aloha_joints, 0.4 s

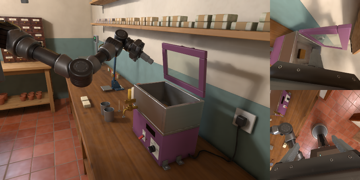R joints 168 -12 -133 82 -6 80 -138, 381 69 650, 0 0 -100, 0 -100 0, 110. L joints 65 5 62 92 0 -101 -3, 658 580 408, 87 -6 -50, 40 -51 76, 0. Torso joints 882. Camera 890 -293 592, -32 88 -36, 94 35 3
[1.127, 0.082, 1.079, 1.598, 0.008, -1.761, -0.055, 0.00, 2.925, -0.214, -2.316, 1.435, -0.107, 1.403, -2.402, 1.00, 0.882]

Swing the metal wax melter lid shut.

[1.354, 0.177, 1.436, 1.408, 0.012, -1.692, -0.283, 0.00, 2.925, -0.214, -2.317, 1.434, -0.107, 1.404, -2.402, 1.00, 0.882]
